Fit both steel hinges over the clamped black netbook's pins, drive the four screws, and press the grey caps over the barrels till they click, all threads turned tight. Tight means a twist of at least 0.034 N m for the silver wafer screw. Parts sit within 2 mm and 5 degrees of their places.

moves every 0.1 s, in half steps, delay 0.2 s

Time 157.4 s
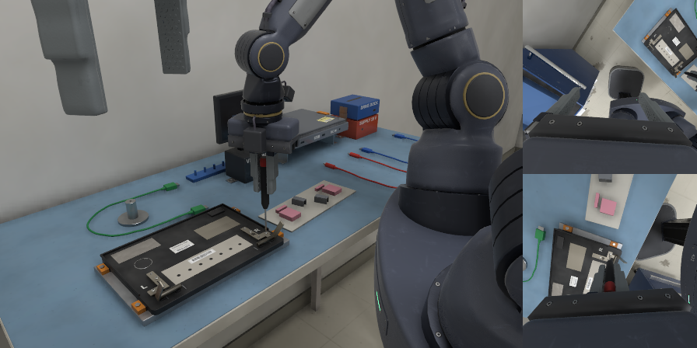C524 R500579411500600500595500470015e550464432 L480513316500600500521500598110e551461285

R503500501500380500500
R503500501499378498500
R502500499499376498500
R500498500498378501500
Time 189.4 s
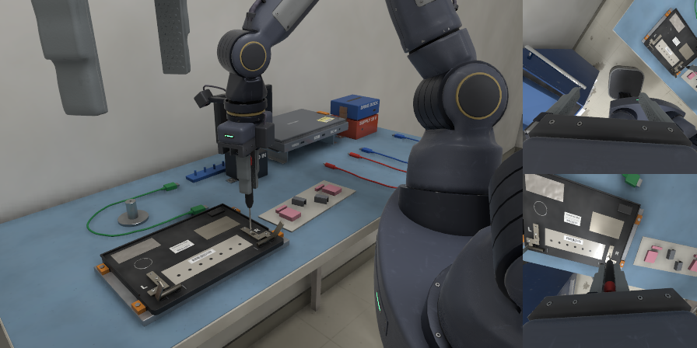C524 R493579412500600500536500593015e545467436 L480513316500600500521500598110e551461285

R502504499500478500500
R502504499500500500500
R502504499500536500500
R503502501500568500500
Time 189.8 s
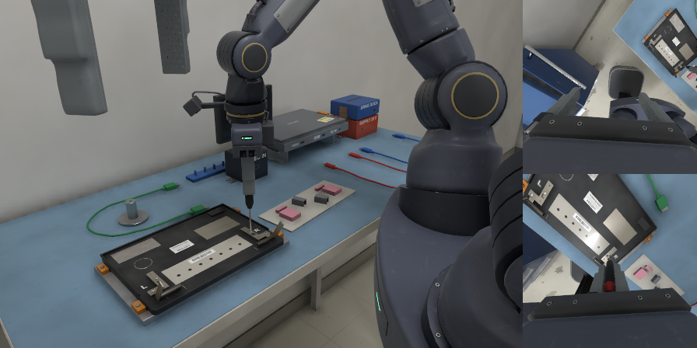C524 R493580412500600500495500600015e544468439 L480513316500600500521500598110e551461285

R503502501498596501500
R503502501498612501500
R502502499500620500500e498490464
R502502499500622500500
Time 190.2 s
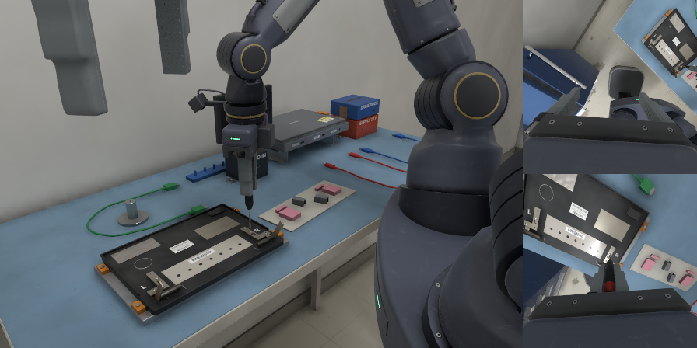C524 R493580412500600500536500593015e545467437 L480513316500600500521500598110e551461285

R502502499500620500500
R502502499500620500500
R502502499500622500500
R502502499498622501500
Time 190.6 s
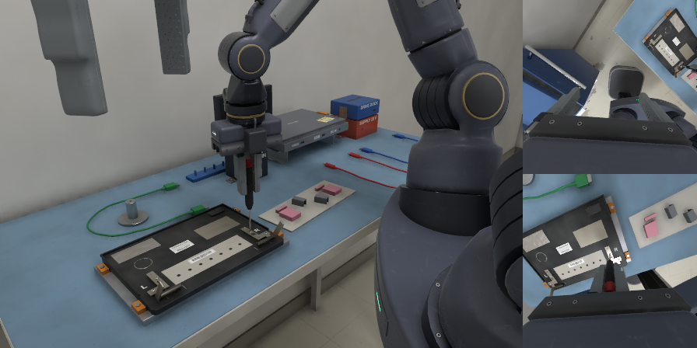C524 R493580412500600500594500534015e545465430 L480513316500600500521500598110e551461285

R503502501498624501500e499494459
R502502499500620500500
R502502499500622500500
R502502499501622502500
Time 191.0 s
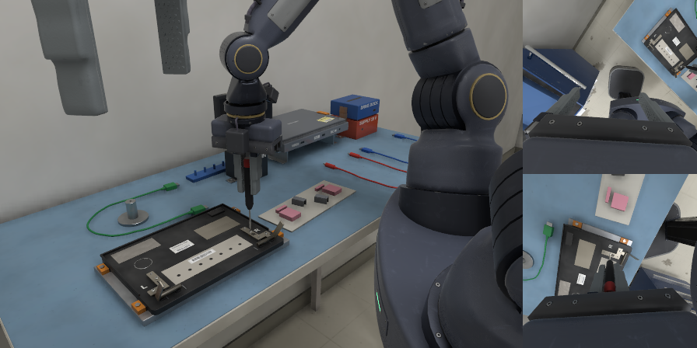C524 R493580412500600500587500450015e545464423 L480513316500600500521500598110e551461285

R502502499499624503500
R502502499498622501500
R501502502498622501500
R502502499500624500500e495504443
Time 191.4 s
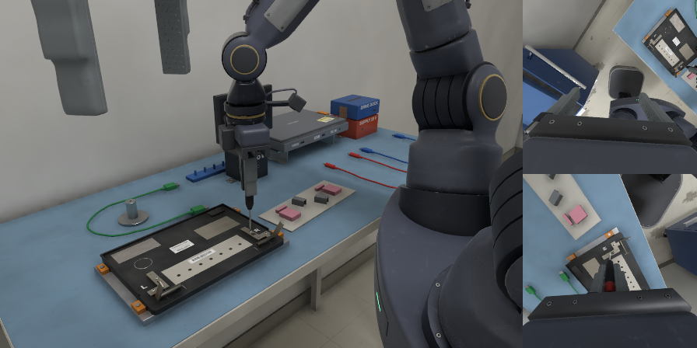C524 R493580412500600501518501402015e545463415 L480513316500600500521500598110e551461285

R502502499501620502500
R502502499501620502500
R503504501498622501500
R501504502498622501500
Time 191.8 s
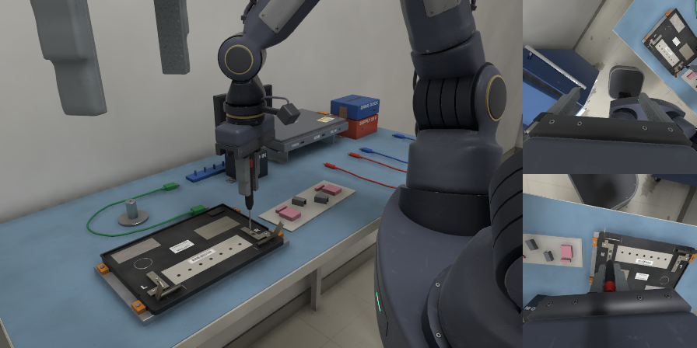C524 R493580412500600501437500422015e545463404 L480513316500600500521500598110e551461285

R503504501500620500500e492518433
R502504499500622500500
R502504499501624502500
R502504499501620502500
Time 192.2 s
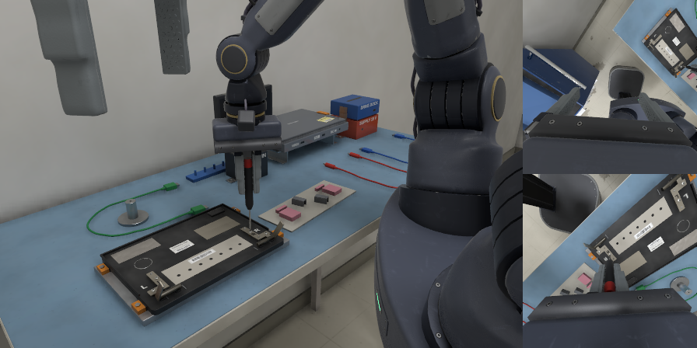C524 R493580412500600500400500497015e544466393 L480513316500600500521500598110e551461285

R503504501500622500500
R503504501500622500500
R503504501500618500500
R502504499500606500500e489542440
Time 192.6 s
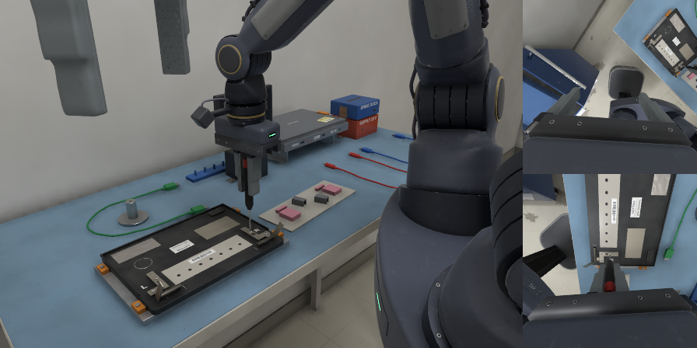C524 R493580412500600500433500574015e543471380 L480513316500600500521500598110e551461285

R502504499500578500500
R502504499500548500500
hold
R503504501500508500500
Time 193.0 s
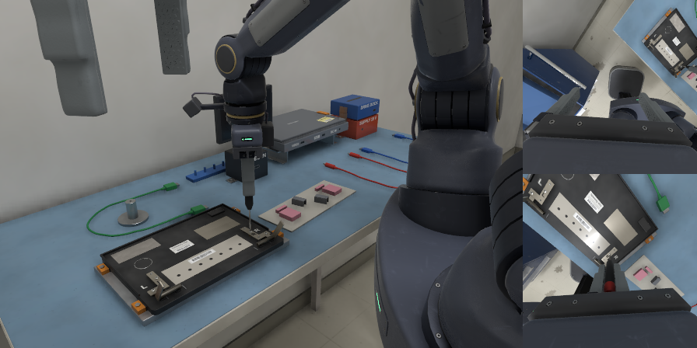C524 R493580412500600500499500600015e541478369 L480513316500600500521500598110e551461285

hold
hold
R503498501
R503494501498498501500
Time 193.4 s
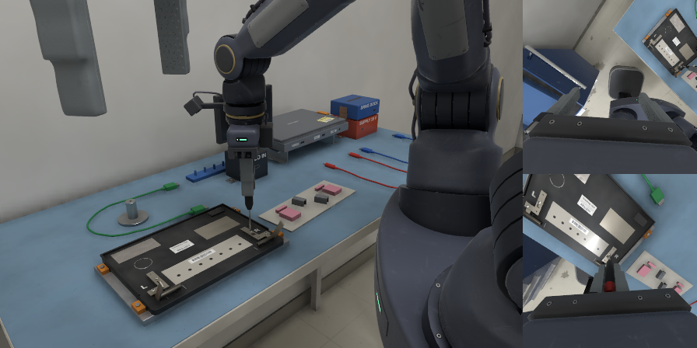C524 R493580412500600500508500600015e541479367 L480513316500600500521500598110e551461285

R503494501498484501500
R503494501501464502500
R503498501501430502500
R503498501500400500500
R501498502500386500500
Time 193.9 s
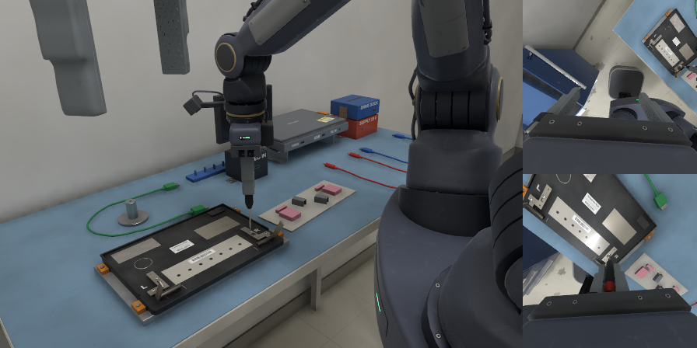C524 R493579412500600500496500600015e542477369 L480513316500600500521500598110e551461285

R501498502500380500500
R503498501500378500500
R503498501500380500500
R503500501500382500500
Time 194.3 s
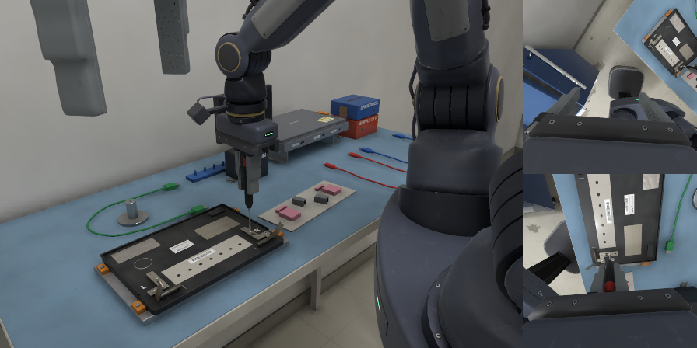C524 R493579412500600500427500568015e544470381 L480513316500600500521500598110e551461285

R503500501500380500500
R501498502500380500500e503486554
R503498501500380500500
R502498499500380500500
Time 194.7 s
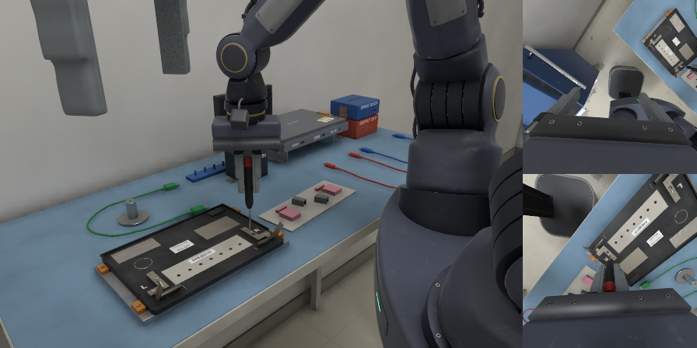C524 R493579412500600500401500487015e545465394 L480513316500600500521500598110e551461285

R503498501500380500500
R501498502500380500500
R503500501500380500500
R503500501500378500500
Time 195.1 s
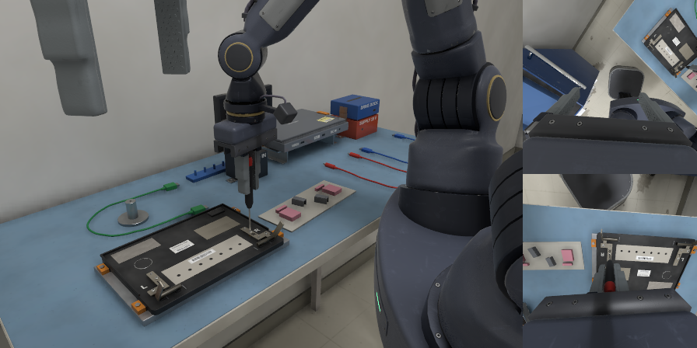C524 R493579412500600500446500416015e546463406 L480513316500600500521500598110e551461285

R503498501500380500500
R503498501501382502500e499502535
R502500499501380502500
R502500499500380500500
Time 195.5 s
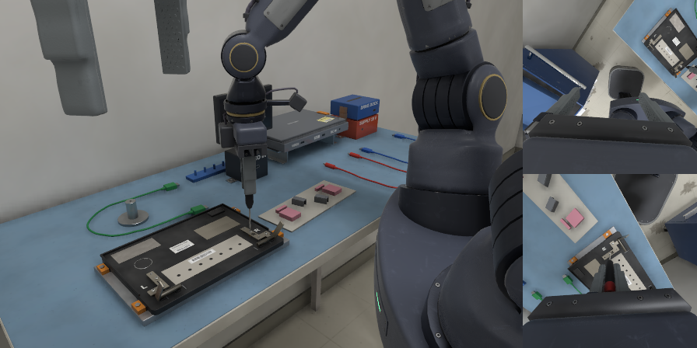C524 R493579412500600500530500405015e546463417 L480513316500600500521500598110e551461285

R501498502502380499500
R503498501500382500500
R503498501500378500500
R503500501500382500500
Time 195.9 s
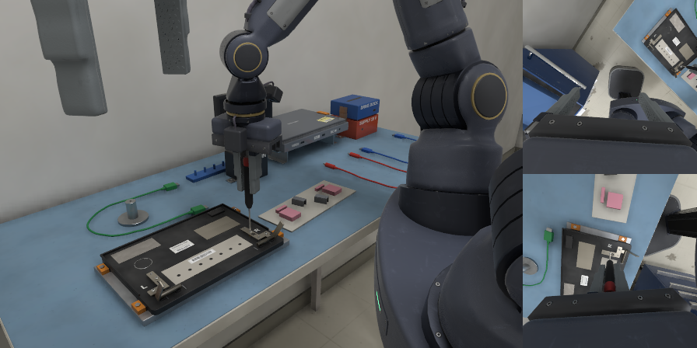C524 R493579412500600500592500461015e546464424 L480513316500600500521500598110e551461285

R502500499500380500500e498508524
R502498499500380500500
R503498501500378500500
R501498502500380500500
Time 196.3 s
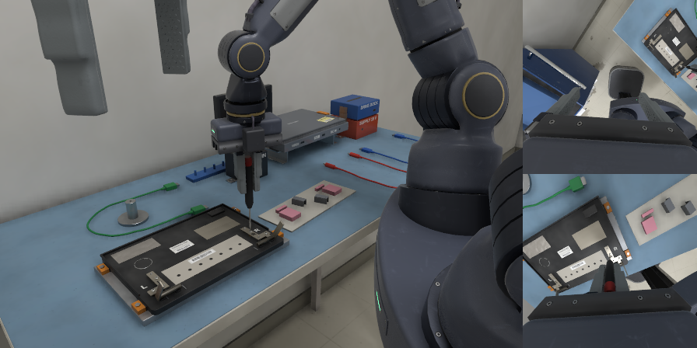C524 R493579412500600500589500546015e545465431 L480513316500600500521500598110e551461285

R503500501500386500500
R502500499500412500500
R503502501500442500500
R502504499500470500500
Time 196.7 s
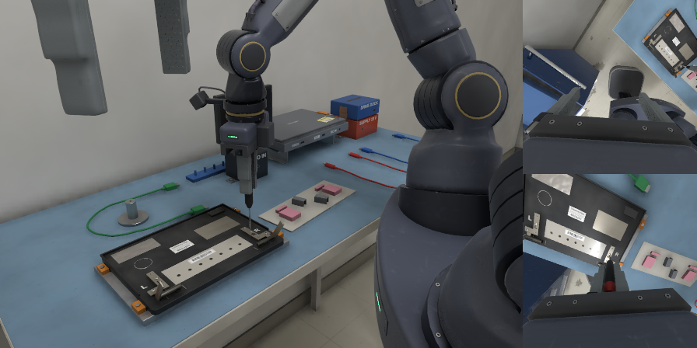C524 R493579412500600500523500597015e545467437 L480513316500600500521500598110e551461285

R503506501500496500500
R502504499500528500500
R503502501500560500500
R503502501500590500500e500490472
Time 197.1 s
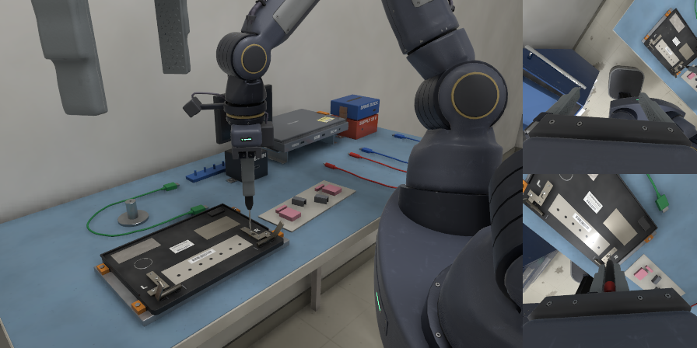C524 R493580412500600500497500600015e544468439 L480513316500600500521500598110e551461285

R503502501498612501500
R502502499500622500500
R502502499500622500500
R502502499500624500500
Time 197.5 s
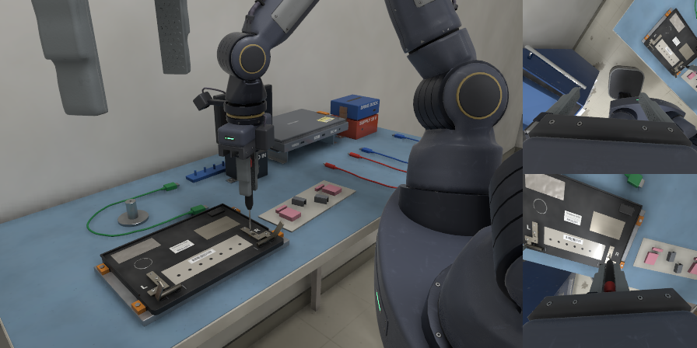C524 R493580412500600500552500585015e545467434 L480513316500600500521500598110e551461285

R502502499498622501500
R502502499498624501500
R502502499500624500500e499492459
R502502499500624500500
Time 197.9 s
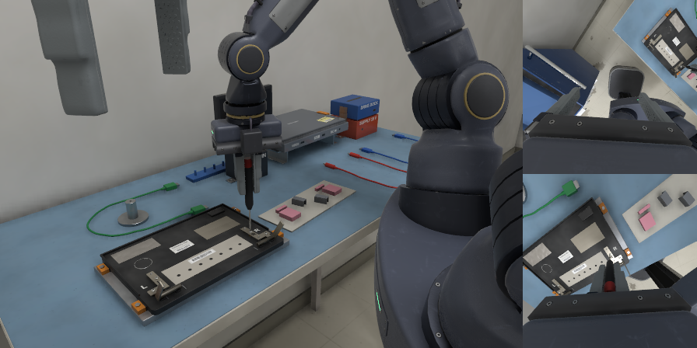C524 R493580412500600500599500516015e545465429 L480513316500600500521500598110e551461285

R502502499500624500500
R502502499499624503500
R502502499499624503500
R502502499498622501500e497498451
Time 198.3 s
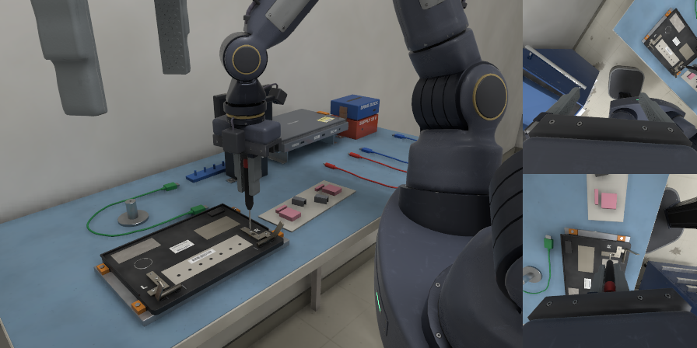C524 R493580412500600500575500434015e545464421 L480513316500600500521500598110e551461285

R500502500498624501500
R502502499500622500500
R502502499501624502500
R502502499501622502500
